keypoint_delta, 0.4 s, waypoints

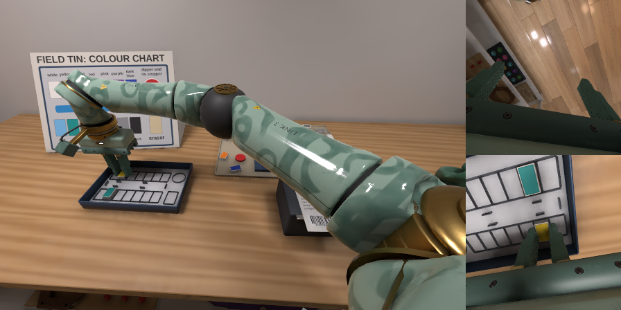R -295 344 377, 0 100 1, -100 0 6, 18. L -340 263 -187, 2 100 -2, -69 0 -72, 110. Base. Head -46 37. Camera 368, 0 61 79, 100 0 0

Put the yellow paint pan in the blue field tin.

R500493500517499498487500501 L500500500 B500500500
